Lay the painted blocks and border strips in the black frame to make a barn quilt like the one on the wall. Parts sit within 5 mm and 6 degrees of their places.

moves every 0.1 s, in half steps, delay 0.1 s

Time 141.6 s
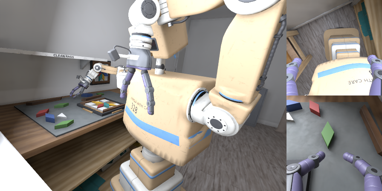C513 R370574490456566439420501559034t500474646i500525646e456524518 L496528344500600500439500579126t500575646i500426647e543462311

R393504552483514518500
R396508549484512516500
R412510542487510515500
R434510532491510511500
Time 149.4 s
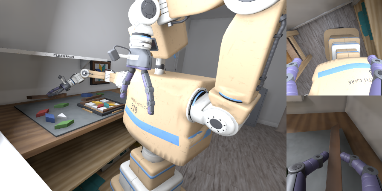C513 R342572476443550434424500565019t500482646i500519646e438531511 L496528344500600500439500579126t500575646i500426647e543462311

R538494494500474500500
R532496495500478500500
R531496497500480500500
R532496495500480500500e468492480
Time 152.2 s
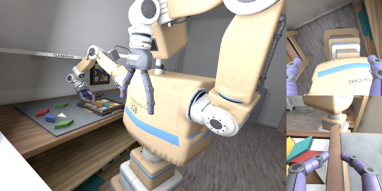C513 R417572465574549454447500415019t500482646i500519646e420494481 L496528344500600500439500579126t500575646i500426647e543462311

hold
R502498501
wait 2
R503500499
R503512499
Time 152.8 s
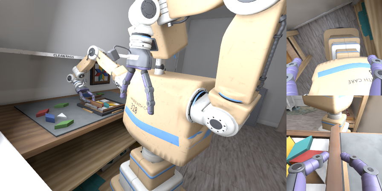C513 R417572465574549454447500415019t500482646i500519646e420494481 L496528344500600500439500579126t500575646i500426647e543462311

R503524502501500503500
R503522502
R503514502
R503508502
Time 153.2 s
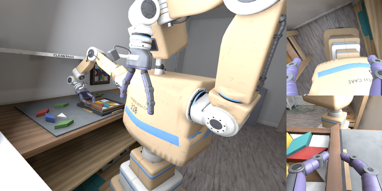C513 R417577466574550454447500415019t500482646i500519646e418496481 L496528344500600500439500579126t500575646i500426647e543462311

R503506502
R503508502
R504510500
R503510499
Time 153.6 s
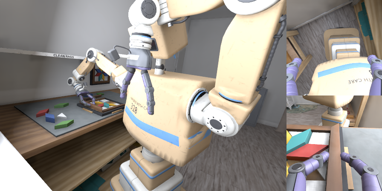C513 R417580466573550454447500415019t500482646i500519646e418498482 L496528344500600500439500579126t500575646i500426647e543462311

R503506499
hold
R503498499
hold
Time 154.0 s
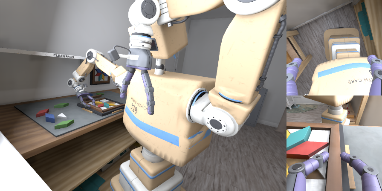C513 R417581466573550454447500415019t500482646i500519646e417499482 L496528344500600500439500579126t500575646i500426647e543462311

hold
Rt500503499i500496499
R503494499t500499500i500499500
R503492499t500498500i500502500
R503490499t500496500i500504500
R503484499
R503476499t500497500
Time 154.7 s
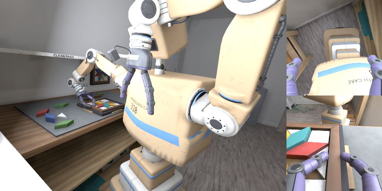C513 R417580466573550454447500415025t500479646i500521647e418498482 L496528344500600500439500579126t500575646i500426647e543462311

R503468495500502500500
R501466487501508503500
R496464466503520506500
R492464441507532508500
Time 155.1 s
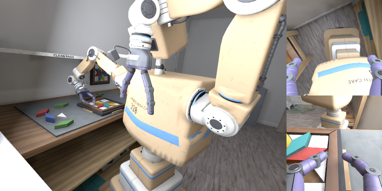C513 R417573462569553450442500419029t500477646i500523647e423492484 L496528344500600500439501579126t500575646i500426647e543462311

R488458415512546511500e576466557
R486452395515558513500e593470566
R485450384517564514500e594480562
R484454385516564512500e578488544
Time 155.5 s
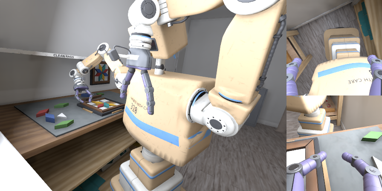C513 R413566445547562437419501441029t500477646i500523647e440486496 L496528344500600500439501579126t500575646i500426647e543462311

R486462403513556510500
R489472425510542506500
R495484460505524503500
R499492486
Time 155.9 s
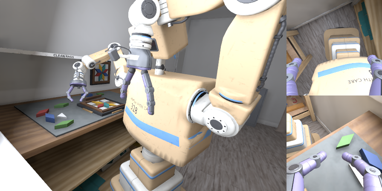C513 R410560427520571432404500472029t500477646i500523647e448484499 L496528344500600500439500579126t500575646i500426647e543462312

hold
hold
R483504490518492505500t500494500i500506500e467494477
R459512479535484511500t500490500i500510500e435484448
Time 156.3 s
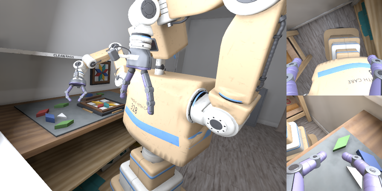C513 R409560426519571432404500474029t500477646i500523647e446484498 L496528344500600500439500579126t500575646i500426647e543462312

R436520466549478519500i500509500e413470405
R426528460558474523500e413462366
R422534456561472530500e421466338
R425538453560470532500e434484332
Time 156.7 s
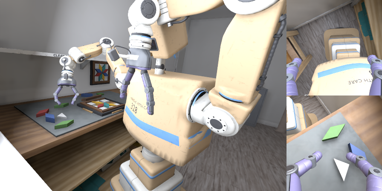C513 R395566420516593466409500458048t500467646i500532647e429477472 L496528344500600499439501579126t500575646i500426647e543462311

R439534461550474530500e446510368
R457528471536480525500e451532415
R476514486521488516500e469528457
hold
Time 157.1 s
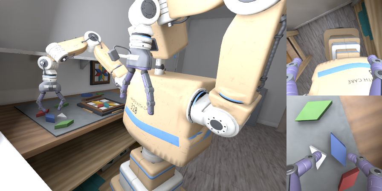C513 R383574414502600499418501443049t500467646i500533647e419481453 L496528344500600500439500579126t500575646i500426647e543462312

hold
hold
R501502498
R501510498499498502500e488512500
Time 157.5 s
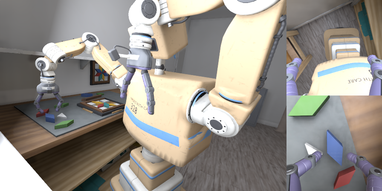C513 R382574414500600500418500442049t500467646i500533647e419481452 L496528344500600500439500579126t500575646i500426647e543462312

R503520499e481524505
R503528499500498500500e475532507
R503526499e478528502
R503518499e486520501
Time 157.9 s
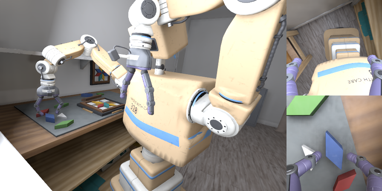C513 R382579414500600500419500441049t500467646i500533647e415486454 L496528344500600500439500579126t500575646i500426647e543462312

hold
hold
hold
hold
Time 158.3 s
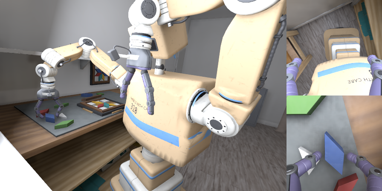C513 R382581414500600500419500441049t500467646i500533647e414487454 L496528344500600500439500579126t500575646i500426647e543462312

Rt500505500i500495500
hold
Rt500505500i500495500
Rt500505500i500495500
Rt500505500i500495500
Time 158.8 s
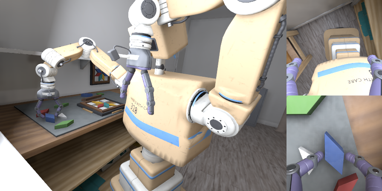C513 R382581414500600500419500441039t500472646i500528647e414487454 L496528344500600500439500579126t500575646i500426647e543462312

Rt500505500i500495500
Rt500502499i500497499
Rt500505498i500492497
R503496499i500491497
R503484499t500506499i500491498e499502502
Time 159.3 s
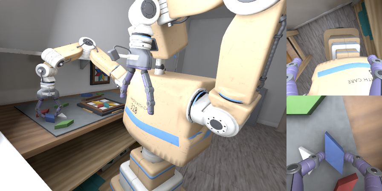C513 R382581414500600500419500441034t500475646i500525646e415487454 L496528344500600500439500579126t500575646i500426647e543462312

R504468500e500502509
R506446506500498500500e504496514
R511434513500494500500t500506498e512486516
R522450531500484500500
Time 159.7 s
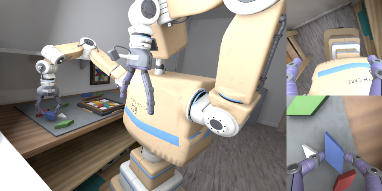C513 R383573414500600500420500440033t500475646i500525647e416486458 L496528344500600500439500579126t500575646i500426647e543462312

R535476552500472500500
R548490578502462501500
R557492594502454501500e543494591
R562494602503450499500e557490590
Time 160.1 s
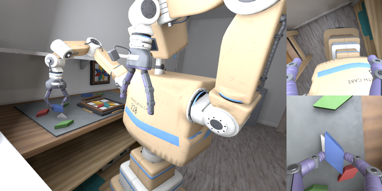C513 R390569427499600499434499425033t500475646i500525647e422485474 L496528344500600500439500579126t500575646i500426647e543462312

R564494603501448498500e566492587
R566496604501446498500e577490583
R564496603503448499500e585492573
R564498603503450499500e595490560
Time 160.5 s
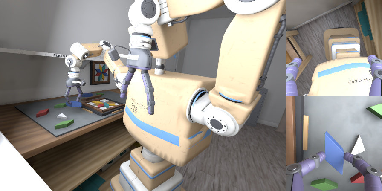C513 R402568448499600498467498406033t500475646i500525647e438484493 L496528344500600500439500579126t500575646i500426647e543462311

R565498605503448499500e601496557
R566498604503448499500
R564500603503450499500
R555500586503458499500
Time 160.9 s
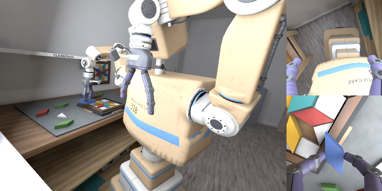C513 R415569469499600499503499400033t500475646i500525647e460486505 L496528344500600500439500579126t500575646i500426647e543462311

R542498565503468499500
R525498537503482499500
hold
R503496504
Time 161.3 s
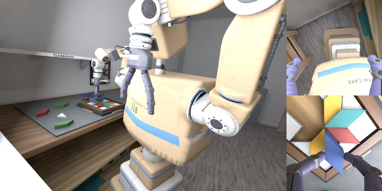C513 R422569480499600499523499403033t500475646i500525647e469487507 L496528344500600500439500579126t500575646i500426647e543462311

hold
R502498501
R503512502
R503526502
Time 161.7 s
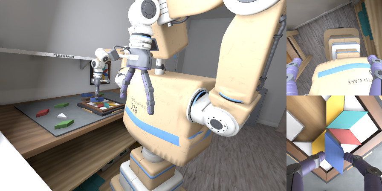C513 R422570480500600500522500403033t500475646i500525647e468487507 L496528344500600500439500579126t500575646i500426647e543462312

R502524501
R502514501
R503506502500500500500
R503504502
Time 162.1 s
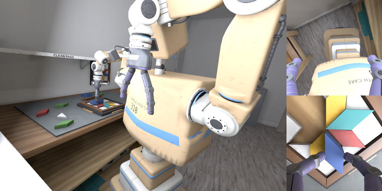C513 R422575481500600499522499403033t500475646i500525647e467489508 L496528344500600500439500579126t500575646i500426647e543462311

R502506501
R502508501
R503510499
R503508499
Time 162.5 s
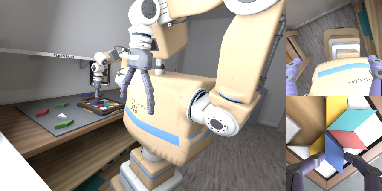C513 R422577481500600499522499403033t500475646i500525647e466490509 L496528344500600500439500579126t500575646i500426647e543462311

R503504499
hold
hold
hold
Rt500503500i500495499
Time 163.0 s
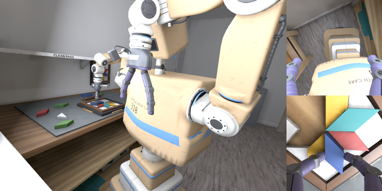C513 R422578481500600499522499403033t500475646i500525647e466491509 L496528344500600500439500579126t500575646i500426647e543462311

R503494499t500500501i500499500
Rt500498500i500502500
R503490502t500496499i500504500
R506482506501498498500t500493499i500507500
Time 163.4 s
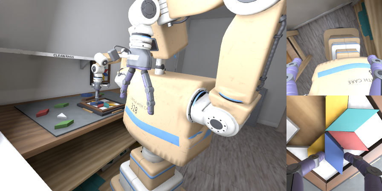C513 R422577481500600499522499403037t500473646i500527647e466490509 L496528344500600500439500579126t500575646i500426647e543462311

R512474511500494496500
R527478529502488488500i500504500
R542488551506482481500i500501500
R560494573511472472500
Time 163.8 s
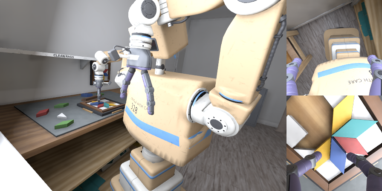C513 R427574487508600502530499405049t500467646i500532647e469487507 L496528344500600500439500579126t500575646i500426647e543462311

R574494588515466465500e497454464
R582494595518464464500e492452461
R584494596520462465500e486462467
R584496596524460465500e484474475
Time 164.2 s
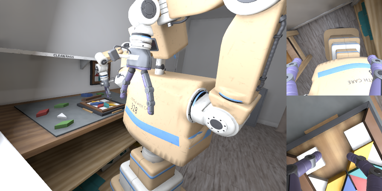C513 R443573506529594517552499415049t500467646i500532647e469479501 L496528344500600500439500579126t500575646i500426647e543462311

R586498597526460466500
R583500593528462470500
R586500597530462471500e489500499
R587502595534462473500e477494492
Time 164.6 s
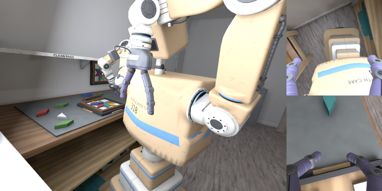C513 R461573527541581543574499432049t500467646i500532647e467477499 L496528344500600500439500579126t500575646i500426647e543462311

R586504592534462476500e465496489
R586504592535460478500e459510500
R586504592536462481500e473532524
R574504576531468485500
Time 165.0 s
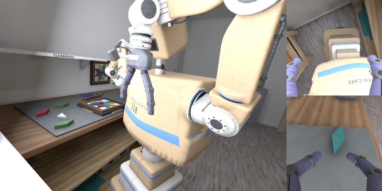C513 R478574547537560571589499454049t500467646i500532647e462479500 L496528344500600500439500579126t500575646i500426647e543462311

R555504556524474490500e493542533
R529500530515484494500
R512498511
R503498499502500501500
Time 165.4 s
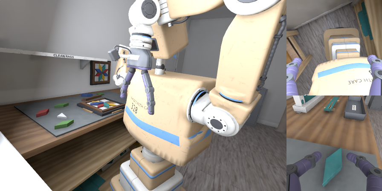C513 R485574555531550581594499465049t500467646i500532647e461484504 L496528344500600500439500579126t500575646i500426647e543462311

hold
hold
hold
hold
R502502501500502500500
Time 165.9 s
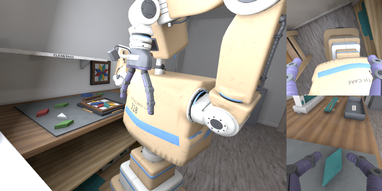C513 R485574555531550581593500464049t500467646i500532647e461485504 L496528344500600500439500579126t500575646i500426647e543462311

R502508501499504502500
R502522501
R502532501
R502530501
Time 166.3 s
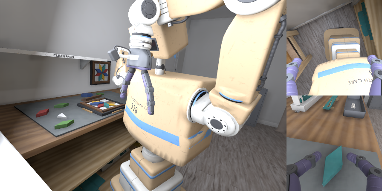C513 R485579555532550580593500463049t500467646i500532647e457489506 L496528344500600500439500579126t500575646i500426647e543462311

R503520499
R503508499
hold
R503498499
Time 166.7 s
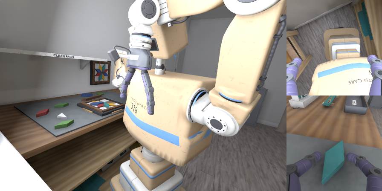C513 R485582555532550580593500463049t500467646i500532647e455493508 L496528344500600500439500579126t500575646i500426647e543462311

hold
Rt500504501i500494500
hold
Rt500505500
Rt500506500i500494500
Rt500506500i500494500
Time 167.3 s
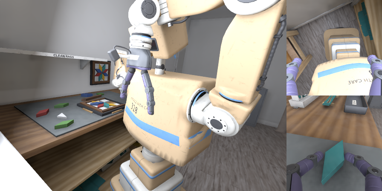C513 R485582555532550580593500463039t500471646i500527647e455493508 L496528344500600500439500579126t500575646i500426647e543462311

Rt500506500i500494500
Rt500503499i500496499
Rt500505498i500491497
R503496499i500490497
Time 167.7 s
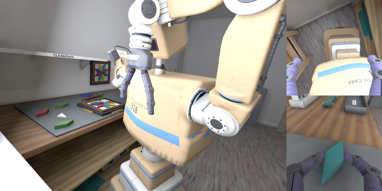C513 R485582555532550580593500463034t500474647i500525647e455493508 L496528344500600500439500579126t500575646i500426647e543462311

R503484499t500507498i500489497
R503468499t500508498
R499446497500504500500
R491434492500510500500
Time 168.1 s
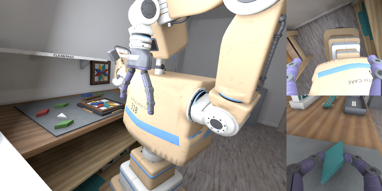C513 R485578555532550580593500462033t500474646i500524647e458486505 L496528344500600500439501579126t500575646i500426647e543462311

R476450482500526500500
R459476470502542501500e427494466
R442492456502562501500e396516464
R432496446500576500500e394526461
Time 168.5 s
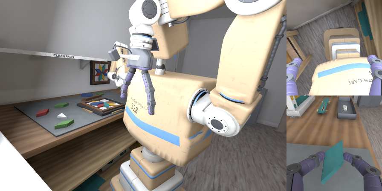C513 R479570550549550571582500443033t500474646i500524647e447482497 L496528344500600500439500579126t500575646i500426647e543462312

R427496438500586500500e391538457
R427498438500586500500e390554454
R429498439500586500500e399572459
R433498444499582502500e410590468
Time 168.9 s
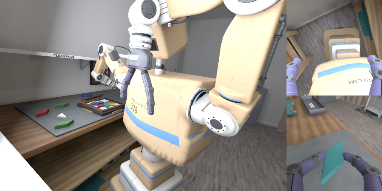C513 R464569537581549532537500407033t500474646i500524647e425492487 L496528344500600500439500579126t500575646i500426647e543462311

R441498450499574502500
R449500460499564502500e438610476
R451502461501564503500e451606477
R447500456501570503500e478582494
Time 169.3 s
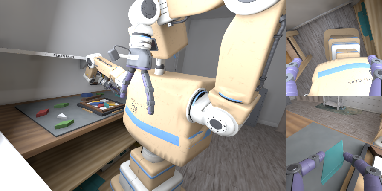C513 R452570526586550489487500401033t500474646i500524647e412512482 L496528344500600500439500579126t500575646i500426647e543462311

R441496446499574502500e498548515
R441494442498548499500e504504505
R438494435500522500500e495476481
R435496431e491466467
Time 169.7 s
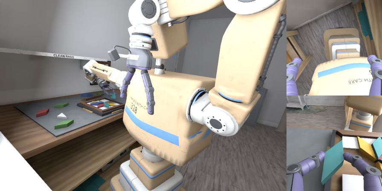C513 R438570514575550456449500414033t500474646i500524647e411516481 L496528344500600500439500579126t500575646i500426647e543462311

R434498433e493468471
R447500447e498478483
R462498462e500486491
R481498480e503492499
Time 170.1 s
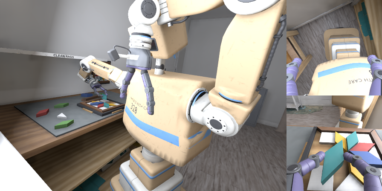C513 R426570501574550455448501414033t500474646i500524647e410510476 L496528344500600500439500579126t500575646i500426647e543462311

R495496493500502500500e503498504
Re499504502
R504498500
hold
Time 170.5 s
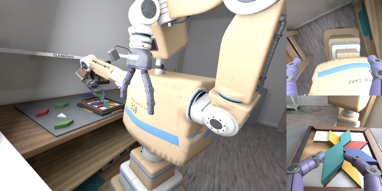C513 R424570499574550455448501415033t500474646i500524647e410510476 L496528344500600500439500579126t500575646i500426647e543462311

R504498500499500502500
R505504498
R505510498501500503500
R505512498e506498510
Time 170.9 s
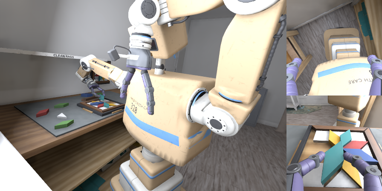C513 R424572499574551455448500415033t500474646i500524647e410510477 L496528344500600500439500579126t500575646i500426647e543462311

R504510500e506498510
R504508497e506498510
R504506497
R504506497
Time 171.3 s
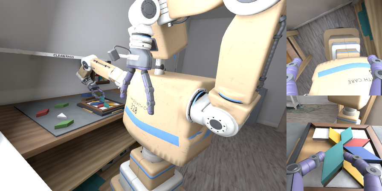C513 R424574499573551455448500415033t500474646i500524647e412509479 L496528344500600500439500579126t500575646i500426647e543462311

R503506499
R503506499
R504506497
R504506497
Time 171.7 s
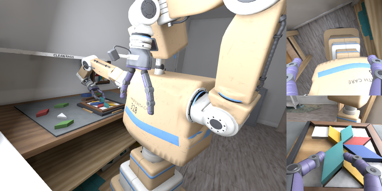C513 R424576499573551455448500415033t500474646i500524647e412510479 L496528344500600500439500579126t500575646i500426647e543462311

R503506499
R500510500
R499510502
R502506501
